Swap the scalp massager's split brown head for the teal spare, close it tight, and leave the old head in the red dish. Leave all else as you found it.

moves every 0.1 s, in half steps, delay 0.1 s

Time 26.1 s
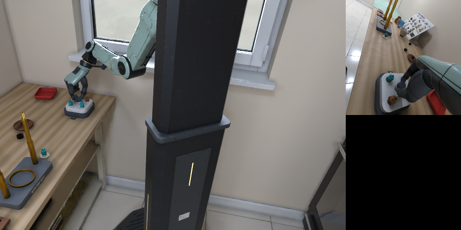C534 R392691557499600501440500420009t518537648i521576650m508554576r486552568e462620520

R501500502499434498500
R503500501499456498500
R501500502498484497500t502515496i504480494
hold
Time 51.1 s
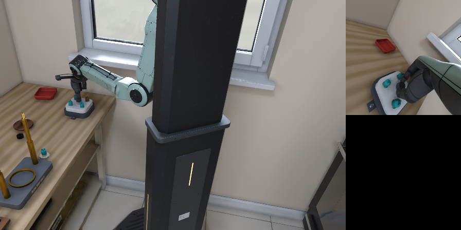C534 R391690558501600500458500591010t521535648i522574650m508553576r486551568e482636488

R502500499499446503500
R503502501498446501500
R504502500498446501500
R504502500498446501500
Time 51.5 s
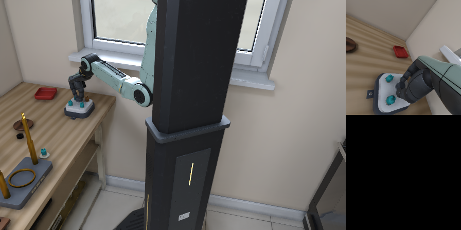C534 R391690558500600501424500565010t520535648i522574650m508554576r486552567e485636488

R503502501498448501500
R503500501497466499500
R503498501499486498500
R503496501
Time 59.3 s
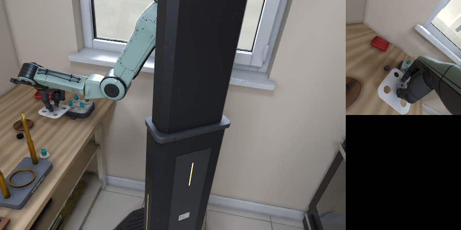C534 R371689522500600501524499597011t520535648i521575650m509554576r486551568e452626481

R493580485498502501500
R501562497
R501542502
R501526502
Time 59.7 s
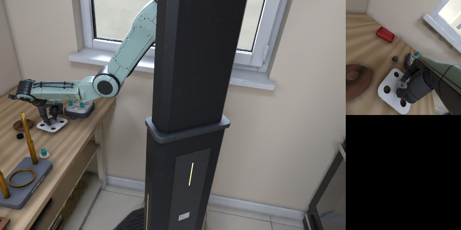C534 R370704520500600501525499597011t520535648i521575650m509554576r486551568e448624481

R500512500
Rt500516496i503483495r500501500
Rt500510498i502489497m500500499
R501500502t499508498i501491497
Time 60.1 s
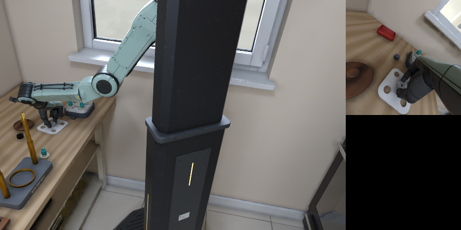C534 R369705520500600500525500597011t520535648i521576650m509554576r486551567e448623481

Ri501491498
Rt500509498
Rt500505499i501495499
R500500500500502500500t501500500i500499500
Rt500499500i500500499
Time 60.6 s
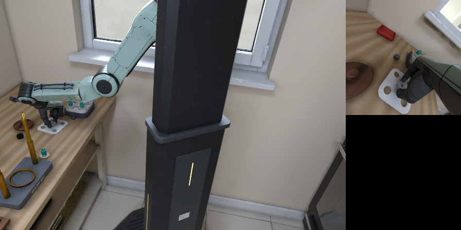C534 R370705520500600500525500597012t519534649i521576650m509554575r486552568e448623481

R500500500500498500500i500501500
Rt500499500
Rt500499500i500501500
R500494500t501498500i500501500
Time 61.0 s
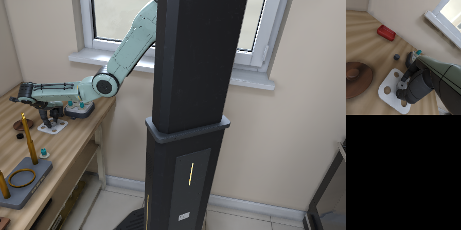C534 R370705520500600500525500597015t519532649i521578650m509554575r486552568e448623481

R500482500
R500458500t500499500i500502500m500499504r500499503
R502432499t500501500m500499507r500497507
R507424507500498504500m499500507r500497508
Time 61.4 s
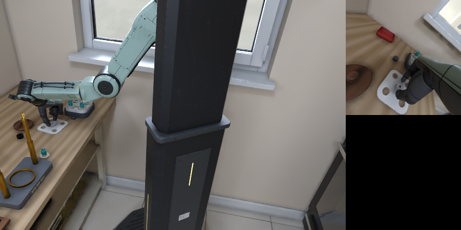C534 R369700520500600500525500597017t520530649i521579650m509554576r486551568e450624481

R517438520500494512500m500500503r500499507
R526450531499492517500m500498505r500500505
R528454534498490520500m500499506
R535470544500488526500m499500506
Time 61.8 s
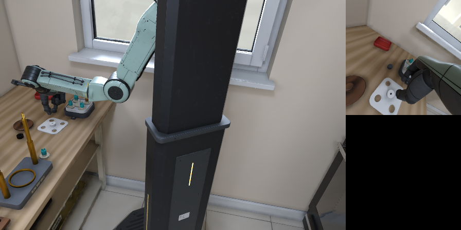C534 R373685525489599500520502598016t520531649i521581650m508552585r486549578e464631482

R546490558500484533500m500500503
R552498564500482538500m500501502r500500501
R552500564501482539500
R548502562501484539500
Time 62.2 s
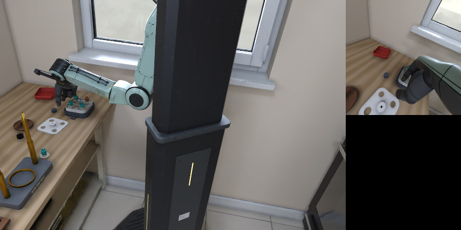C534 R382682537465594496506506600016t520531649i521581650m508552590r486549580e488637481

R546504558500484538500
R542504552501486532500
R535502544503490527500
R529504539502492525500
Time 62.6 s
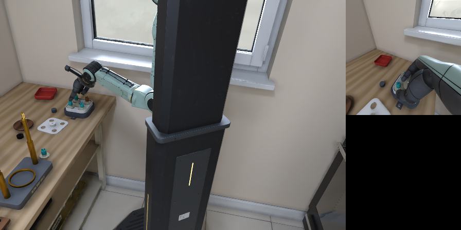C534 R391682548444582491493506600016t520531649i521581650m508553590r486549580e501638476

R528504537500490523500
R528504537500490523500
R527506535501492521500
R525512532500494519500
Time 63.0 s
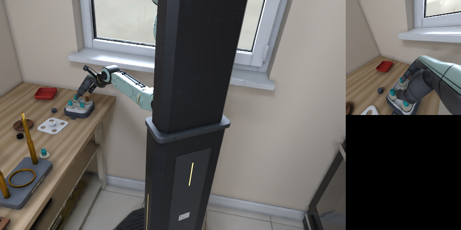C534 R396682556431571486484504599016t520531649i521581650m508553590r486549580e503638473

R523516528499494517500
R520518528501494516500
R520520528501494516500
R514530519500496512500
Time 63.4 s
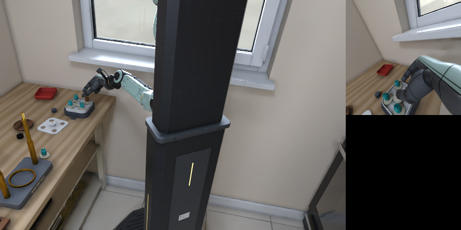C534 R401685562423562482478501598016t520531649i521581650m508553590r486549580e502638474

R507540507
R500538500
R499530498
R500518500
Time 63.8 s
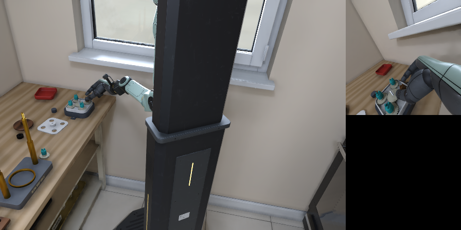C534 R402693564421559481477500597016t520531649i521581650m508553590r486549580e500638476

hold
hold
hold
Rt500501500i500498500
Rt499504500i500495500
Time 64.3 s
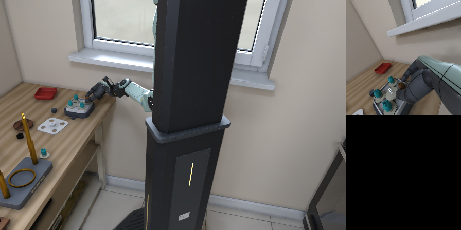C534 R402694564421559481477500597016t520532649i521581650m508553590r486549580e500638477

R502500499t499505500i500494500
Rt500505500i501494500
Rt500504500i501494500
Rt500504500i500494500
